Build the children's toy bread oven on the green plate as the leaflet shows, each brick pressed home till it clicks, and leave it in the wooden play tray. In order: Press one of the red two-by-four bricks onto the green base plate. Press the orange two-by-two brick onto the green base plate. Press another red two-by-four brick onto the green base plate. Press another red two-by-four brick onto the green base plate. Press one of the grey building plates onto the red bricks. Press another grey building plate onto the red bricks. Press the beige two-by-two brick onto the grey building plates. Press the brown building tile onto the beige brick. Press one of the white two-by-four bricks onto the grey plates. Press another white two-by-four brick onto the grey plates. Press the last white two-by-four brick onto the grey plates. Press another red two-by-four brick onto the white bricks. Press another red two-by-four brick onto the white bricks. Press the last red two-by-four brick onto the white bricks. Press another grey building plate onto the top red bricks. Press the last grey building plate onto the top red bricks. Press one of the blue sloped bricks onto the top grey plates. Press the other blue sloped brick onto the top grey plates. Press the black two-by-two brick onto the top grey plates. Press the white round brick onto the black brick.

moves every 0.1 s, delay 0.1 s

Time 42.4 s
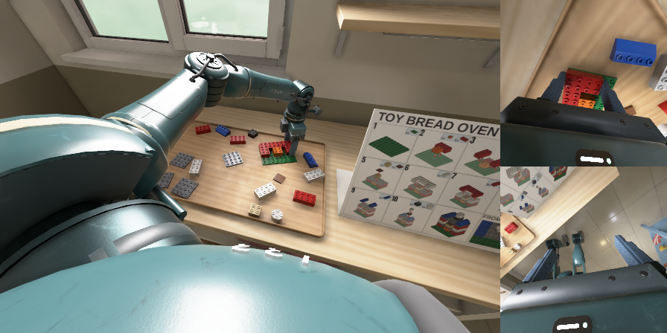C548 R610544259500600501576501435110e602484184 L538618383500600499513499401063e477540348 E540548

L499508500
L499502500500500500511
L500500500
Le502496500
hold
hold
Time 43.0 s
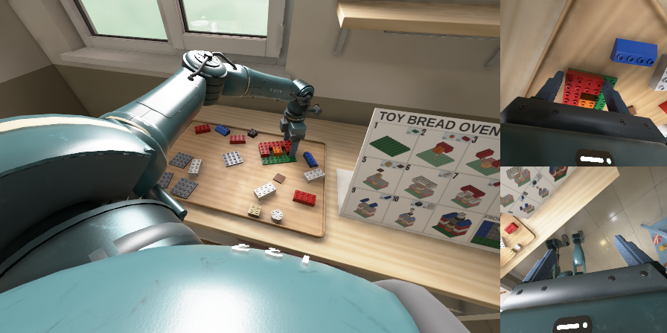C548 R610544258499600501576501435110e602484183 L538617382500600499513499401074e477538347 E540548

hold
L500490500
L497480499500499500503
L485474493500495500500
L470477486500490500500
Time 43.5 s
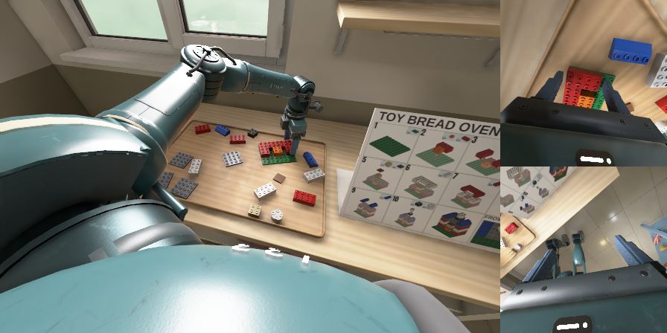C548 R610544259499600501576501435110e602484183 L537612382500600499514499401077e472534348 E540548

L456481479500486500500
L448486474500484500500
L443491471500482500500
L442493471499481500500
L442495471499481501500e440500484
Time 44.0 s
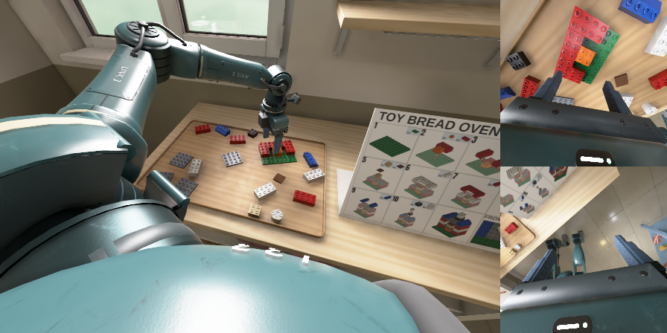C548 R610544258499600501576501435110e602484183 L513604369501600500540500408077e441528346 E540548

L442497471499481501500e439503478
L443498471499482500500
L443500471499482500500
L442501471499481501500
L442502471499481501500
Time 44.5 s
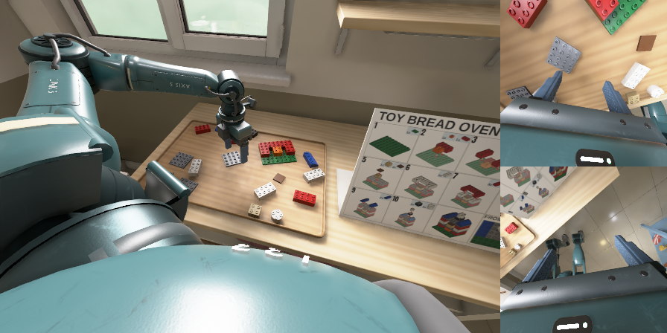C548 R610544258499600501576501435110e602484183 L483603355502600500568499426077e410535331 E540548

L442503472499481501500
L443504473500482501500
L448506475500484501500
L455508478499486501500
L466511484499489501500
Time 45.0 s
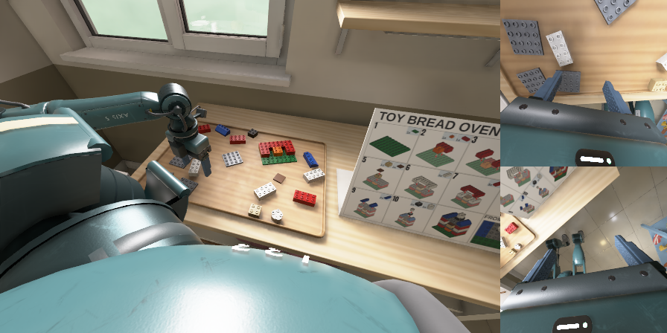C548 R610544258499600501576501435110e602484183 L456605341502600500587499451077e389549301 E540548

L477514490500493501500
L488513495500497501500
L496511498
L500507500
hold
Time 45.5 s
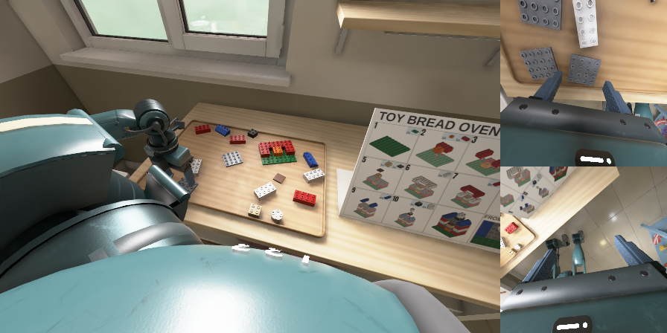C548 R610544258499600501576501435110e602484183 L447611337501600499591499459077e386549294 E540548

hold
hold
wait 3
L500509500
L499517500500499500500
L499520500
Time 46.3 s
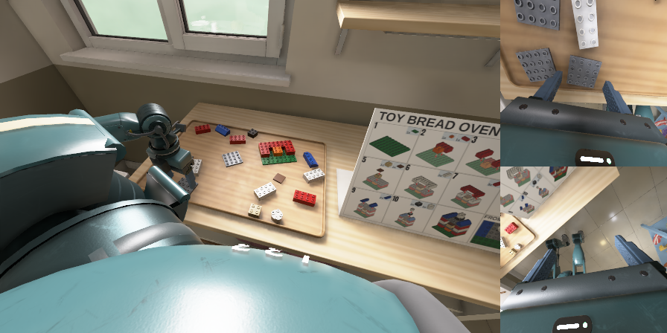C548 R610544258499600501576501435110e602484183 L447615337500600499591499459077e386549295 E540548

L500518500
L500514500
L500509500
hold
hold
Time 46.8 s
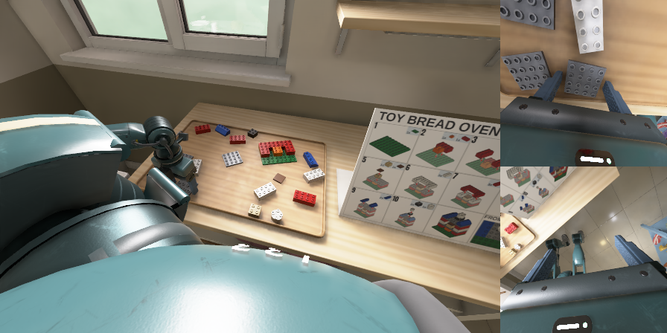C548 R610544258499600501576501435110e602484183 L447621337500600499591499459077e387548297 E540548

hold
L500500500500500500478
hold
hold
hold
hold
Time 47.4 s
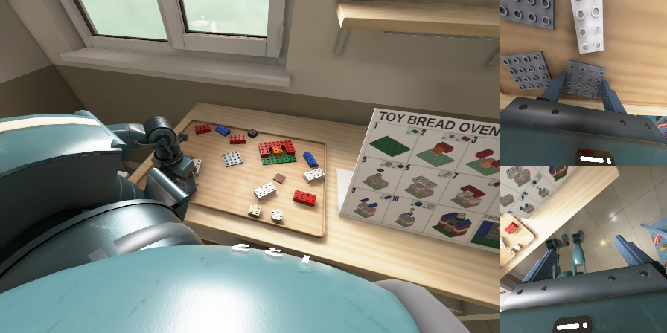C548 R610544258499600501576501435110e602484183 L447621337500600499591499459063e387548297 E540548

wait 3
L500490500
L501481500500501500500
L505477503500502500500
L511480507500505500500
L526483516500511500500
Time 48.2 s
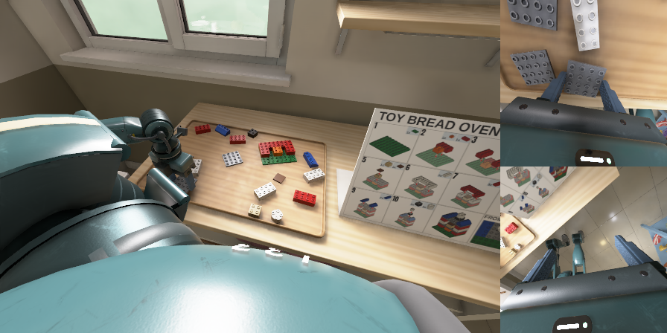C548 R610544259499600501576501435110e602484184 L449614338501600500591499458063e387547298 E540548

L539487524500516500500
L547490529500519500500
L550493530500520500500
L551495530500521499500
L552496530500521499500e548479546
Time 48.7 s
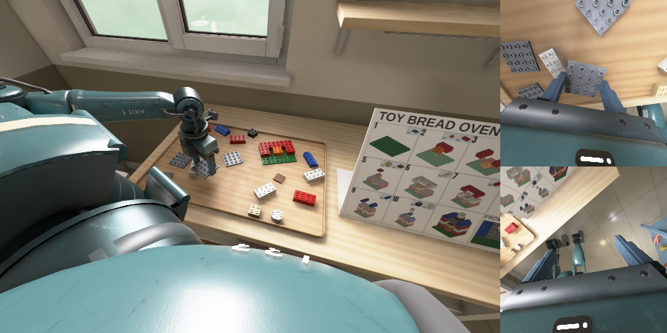C548 R610544258500600501576501435110e602484183 L470608351500600499573499432063e404538326 E540548

L551497531501521499500e551479541
L551498531501521500500
L551500530500522500500
L551500530500521499500
L547501529501520499500
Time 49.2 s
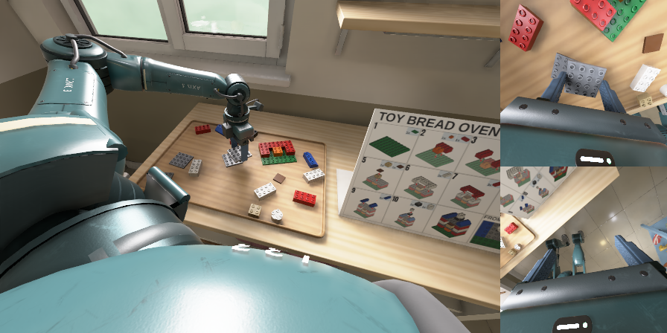C548 R610544258500600501576501435110e602484183 L497607366500600498542499409063e432530344 E540548

L544501527501518499500
L537503522500516499500e543500510
L529504517500512500500
L518505512501508500500
L511506507501505500500
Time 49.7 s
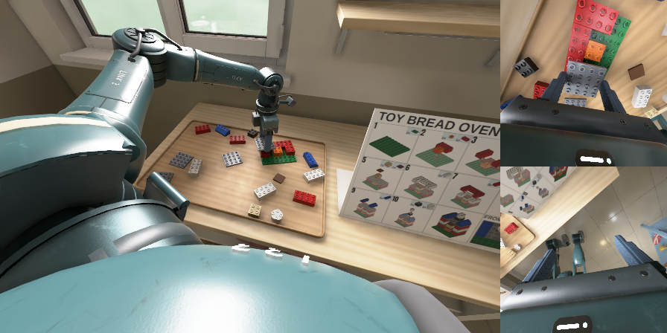C548 R610544258499600501576501435110e602484183 L516608378500600499516499401063e452531348 E540548

L504508503
L501508501
L499506500
L499503500
hold
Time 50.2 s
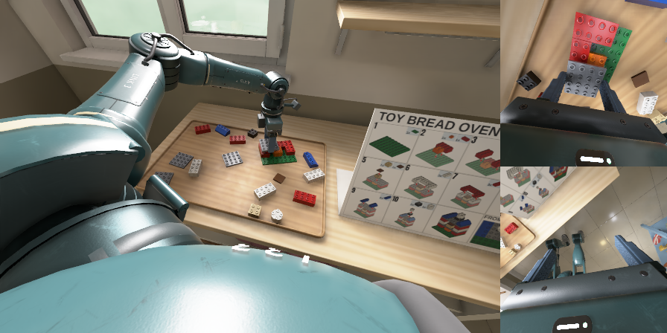C548 R610544258499600501576501435110e602484183 L518611379500600499513499401063e454532348 E540548

hold
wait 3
L500502500
L500504500
L500504500
L500504500
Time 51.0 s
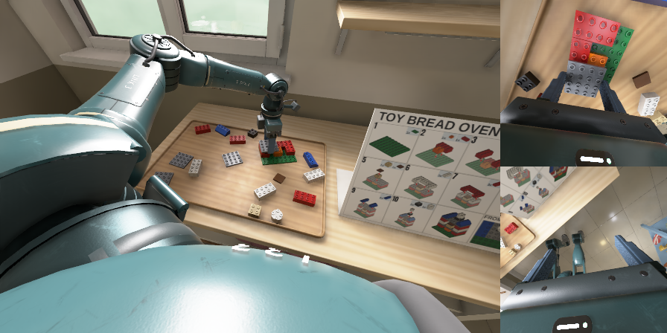C548 R610544258499600501576501435110e602484183 L518613379500600499513499401063e454533349 E540548

L500503500
L500502500
L500502500
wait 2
L500507500
L500513500
L500518500499500500500
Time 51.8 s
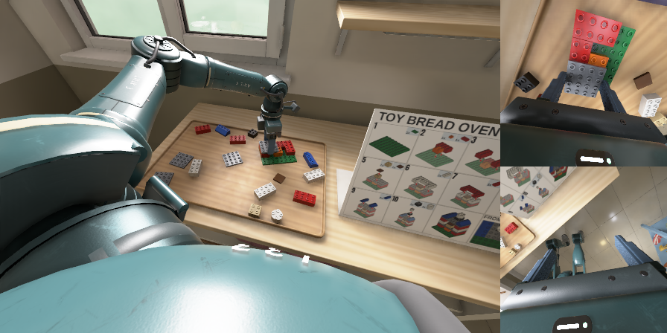C548 R610544259500600501576501435110e602484184 L518614380500600500513500401063e455534349 E540548

L499522500
L499523500
hold
hold
L499510500
